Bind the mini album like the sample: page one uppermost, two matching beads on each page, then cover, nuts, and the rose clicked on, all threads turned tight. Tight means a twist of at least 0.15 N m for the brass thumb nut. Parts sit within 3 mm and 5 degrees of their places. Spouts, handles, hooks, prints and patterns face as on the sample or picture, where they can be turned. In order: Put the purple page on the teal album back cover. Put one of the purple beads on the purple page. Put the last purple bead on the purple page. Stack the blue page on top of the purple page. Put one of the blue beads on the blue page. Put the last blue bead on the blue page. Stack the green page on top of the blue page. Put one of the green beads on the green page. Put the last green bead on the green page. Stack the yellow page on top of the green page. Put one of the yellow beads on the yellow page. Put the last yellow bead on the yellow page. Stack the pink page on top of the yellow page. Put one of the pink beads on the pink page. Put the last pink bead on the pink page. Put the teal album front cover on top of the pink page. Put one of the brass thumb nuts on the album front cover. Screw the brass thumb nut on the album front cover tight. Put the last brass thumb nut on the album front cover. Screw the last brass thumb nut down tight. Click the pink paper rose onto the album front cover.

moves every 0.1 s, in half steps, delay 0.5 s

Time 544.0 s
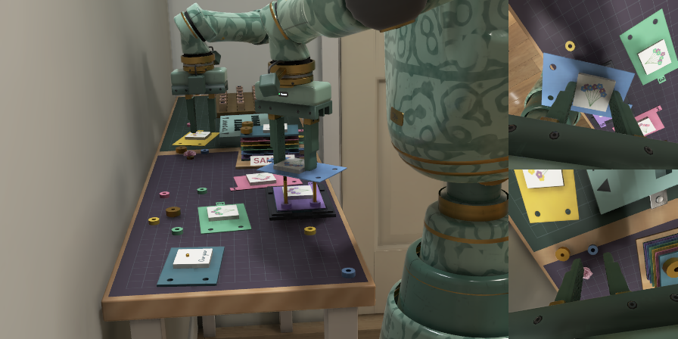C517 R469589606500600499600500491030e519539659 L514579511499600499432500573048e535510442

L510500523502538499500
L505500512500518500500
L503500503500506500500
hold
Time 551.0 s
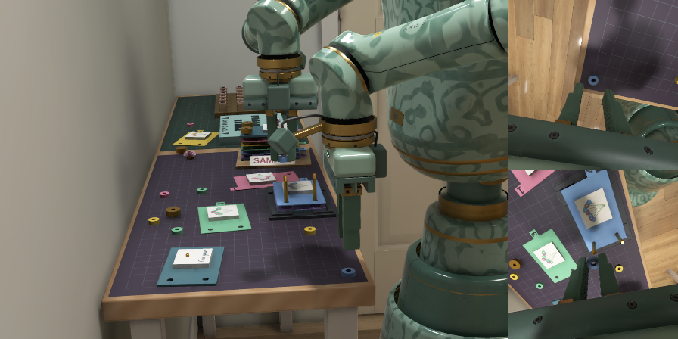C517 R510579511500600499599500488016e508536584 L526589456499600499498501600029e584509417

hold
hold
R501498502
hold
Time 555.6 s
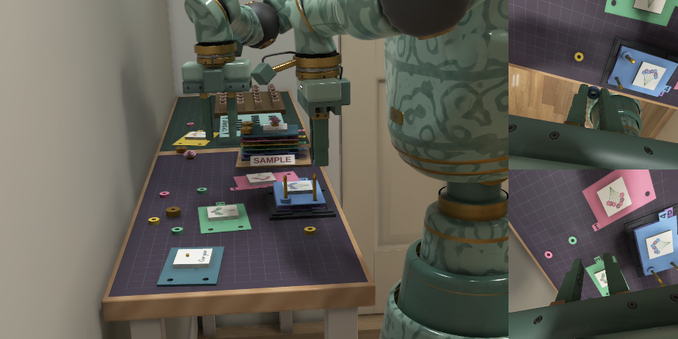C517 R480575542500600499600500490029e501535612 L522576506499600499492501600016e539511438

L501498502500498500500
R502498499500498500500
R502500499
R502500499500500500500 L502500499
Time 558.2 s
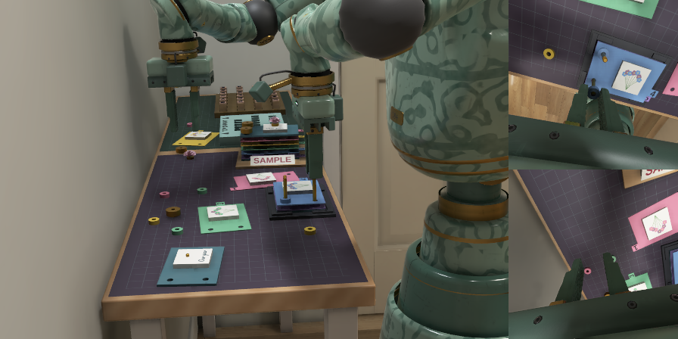C517 R466575556500600499600500492029e501535619 L521584513499600499491501600016e536518443

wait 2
L501514502
L501528502
L500538500
L500540500
L502532499
L503520500
L501510502
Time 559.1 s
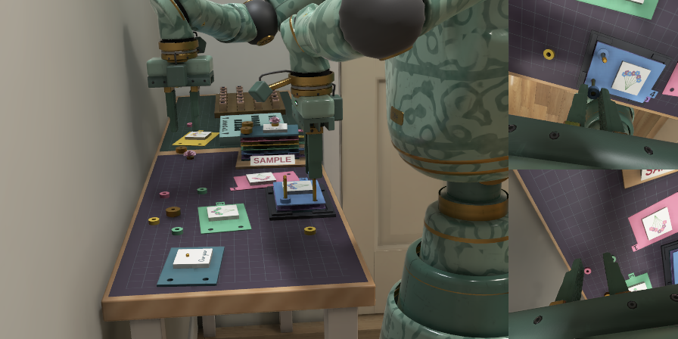C517 R466575556500600499600500492029e501535619 L521586513499600499490501600016e536520443

hold
hold
hold
L502498499500500500510
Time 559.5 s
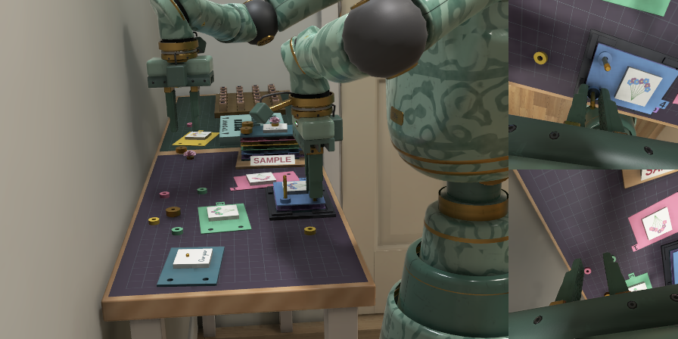C517 R466575556500600499600500492029e501535619 L520593513499600499490501600016e537524444

L500498500500500500508
L500500500
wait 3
L500486500
L500464500
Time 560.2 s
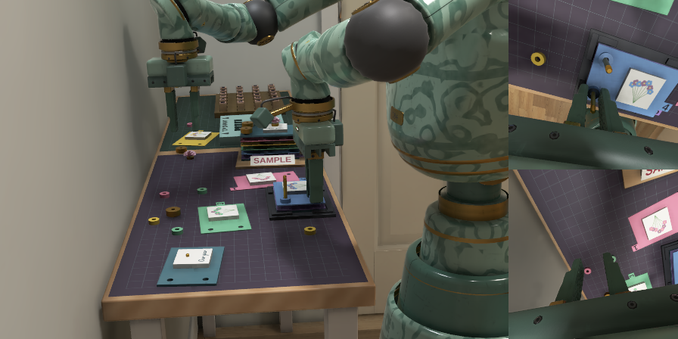C517 R466575556500600499600500492029e501535619 L520594513499600499490501600016e537524444

R501498502 L498444501
L494432502
L470440502500500500540
L429464501500500500540
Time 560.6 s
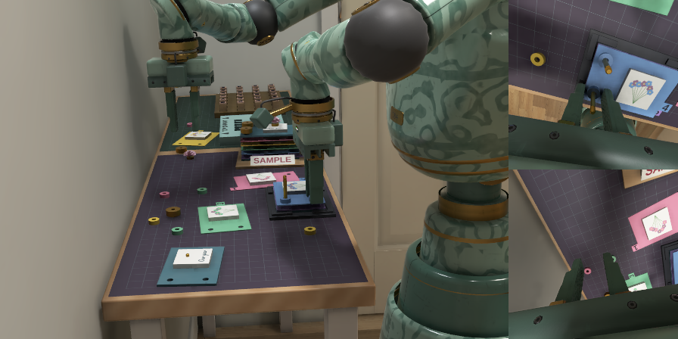C517 R466575556500600499600500492029e501535619 L521594513499600499490501600024e537524444

L399484500500500500536
L389496501
L391506502500498500500
L395522501
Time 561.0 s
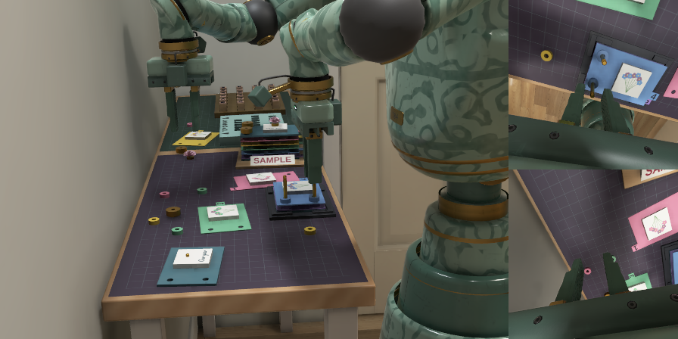C517 R466575556500600499600500492029e501535619 L519582513499600499491501600024e535515443

L415536500
L449544499
L479536500
L497520500
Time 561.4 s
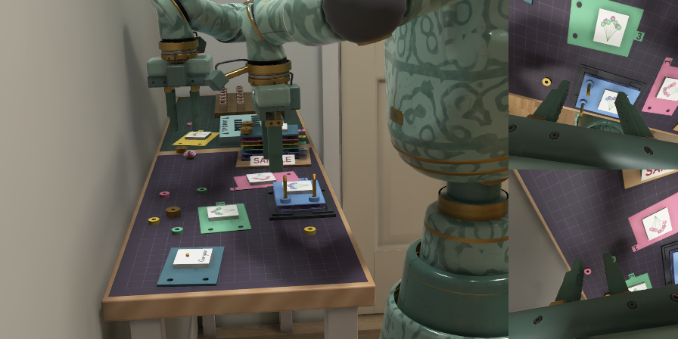C517 R466575556500600499600500492029e501535619 L499579514500600499490501600065e529514450

hold
hold
hold
L500514500
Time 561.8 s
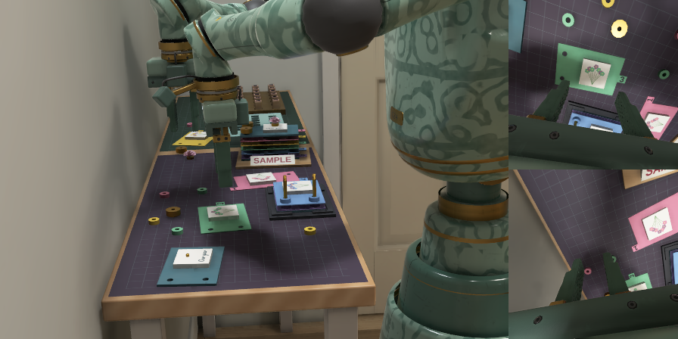C517 R466575556500600499600500492029e501535619 L484586514500600499490501599065e526520456

L500528500
L500538500
L502540499
L503536500
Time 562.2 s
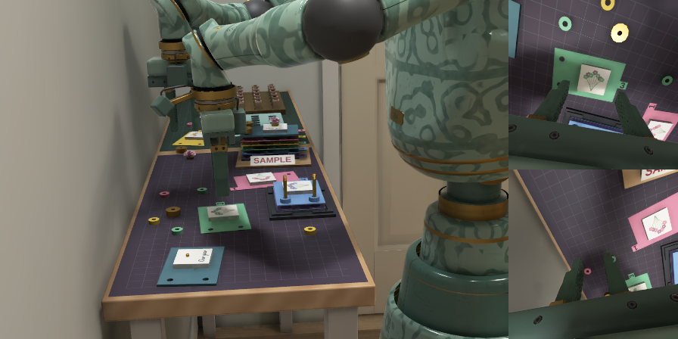C517 R466575556500600499600500492029e501535619 L483588514499600499490501599065e526520456

L501526502
L501512502
L500504500
hold
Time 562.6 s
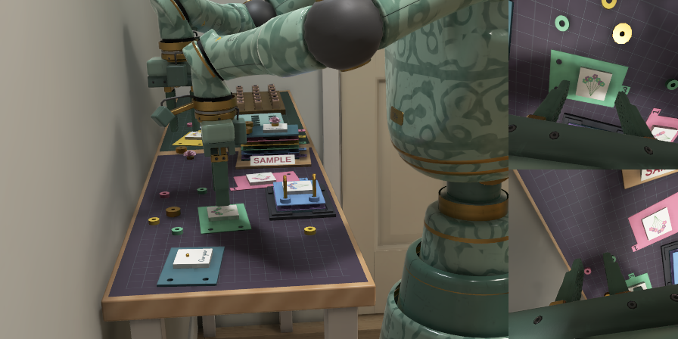C517 R466575556500600499600500492029e501535619 L483594514500600499490501599065e527525458

L500498500500500500479
hold
hold
hold
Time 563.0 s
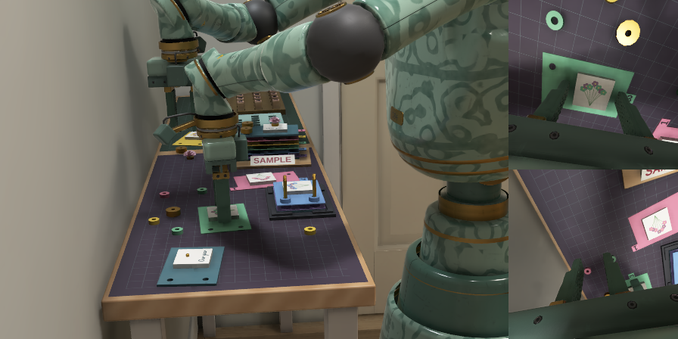C517 R466575556500600499600500492029e501535619 L483599514499600499490501599065e527527458

hold
L503500500500500500495
hold
hold
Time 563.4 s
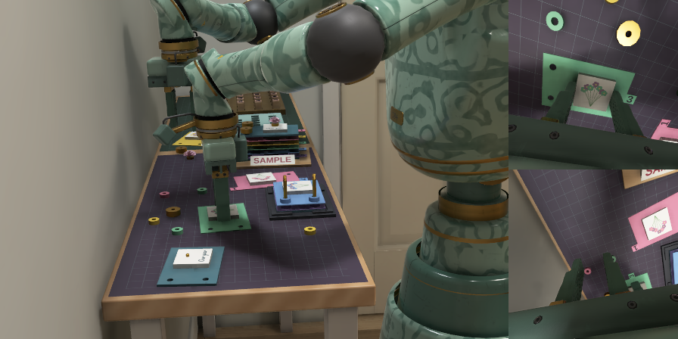C517 R466575556500600499600500492029e501535619 L483599514500600499490501599048e527527459

L500498500
L500496500
L500480500
L503458503
L511434509
L523420517500502500500
L541428528500504500500
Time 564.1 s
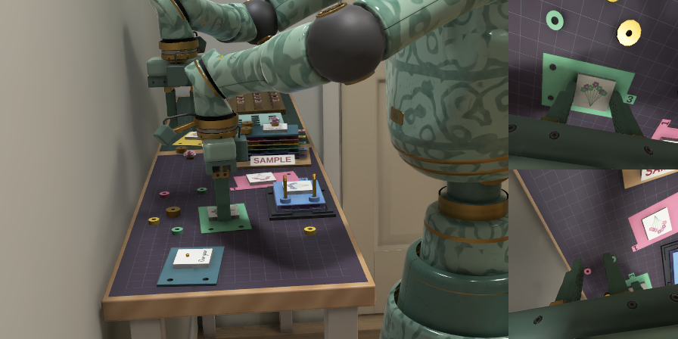C517 R466575556500600499600500492029e501535619 L483599514500600499490501599048e527527458

L559444541500506500500
L573466551500506500500
L580484555499506498500
L580496555500506497500
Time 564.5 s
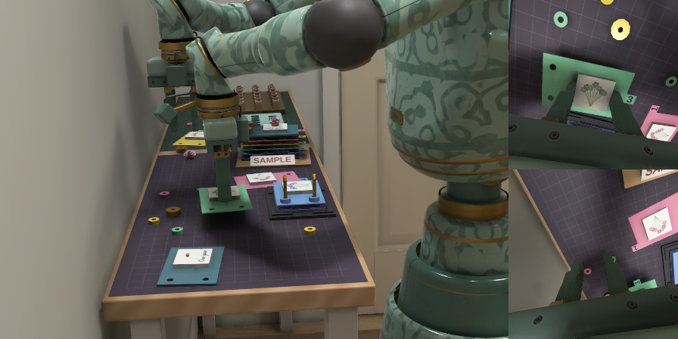C517 R466575556500600499600500492029e501535619 L486587516499600499490501600048e526520456

L574498552502506499500
L559500541
L542500527500502500500
L522500513499502498500
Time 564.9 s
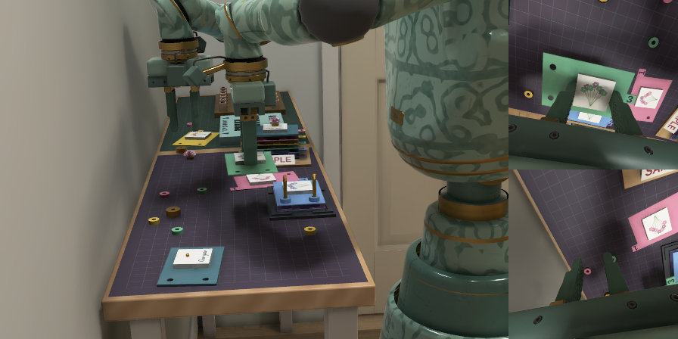C517 R466575556500600499600500492029e501535619 L500579525498600499494501600048e525515457

hold
hold
hold
L505500488
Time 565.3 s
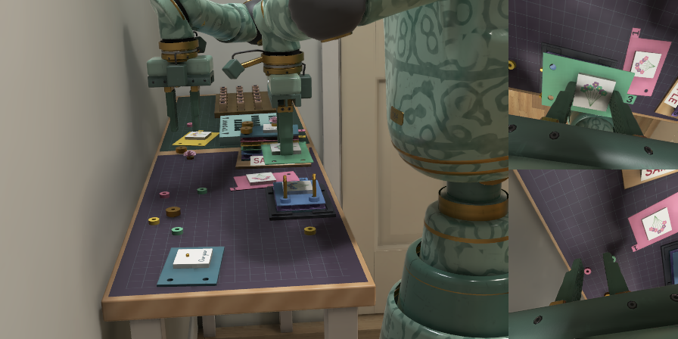C517 R466575556500600499600500492029e501535619 L512579534498600499497501600048e522514462

L507504475
L508510467500502500500
L506514471
L504514480
L502512493
